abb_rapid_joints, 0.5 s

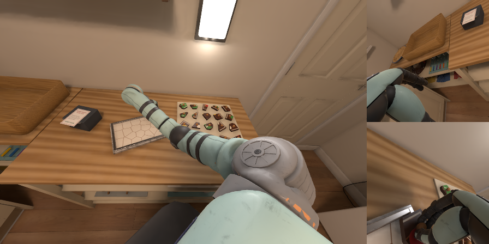R joints 55 13 -2 62 28 -135 134, 612 -309 68, 0 0 -100, 11 -99 0, 7, tips 13 28 104, 20 48 105, 5 48 105. L joints -51 93 72 125 111 -76 52, 375 418 302, 0 0 -100, -100 0 0, 81, tips 13 10 103, 18 -89 104, 3 -90 105. Torso joints 234. Base. Head -42 42. Camera 125 -55 578, 46 -50 -73, -67 -74 9
T_ROB_R: MoveAbsJ [54.9,13.4,-1.7,61.5,27.7,-134.5,133.7], vmax, fine, tool0;
T_ROB_R: g_MoveTo 6.9;
T_ROB_R: Set_thumb [13.1,28.5,104.3];
T_ROB_R: Set_index [20.0,48.0,105.4];
T_ROB_R: Set_middle [4.9,48.0,104.6];
T_ROB_L: MoveAbsJ [-50.9,92.8,72.3,124.9,110.7,-76.5,51.6], vmax, fine, tool0;
T_ROB_L: g_MoveTo 80.6;
T_ROB_L: Set_thumb [12.7,10.4,103.3];
T_ROB_L: Set_index [17.8,-89.1,104.3];
T_ROB_L: Set_middle [3.5,-89.5,105.2];
Set_torso [234.3];
Set_base [0.0,0.0,0.0];
Set_head [-42.2,41.6];

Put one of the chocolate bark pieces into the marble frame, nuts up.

T_ROB_R: MoveAbsJ [54.3,14.3,-4.2,58.8,26.9,-128.9,132.3], vmax, fine, tool0;
T_ROB_R: g_MoveTo 0.0;
T_ROB_R: Set_thumb [14.7,38.5,101.2];
T_ROB_R: Set_index [19.3,42.6,103.5];
T_ROB_R: Set_middle [4.8,44.8,103.4];
Set_base [0.1,0.1,0.0];
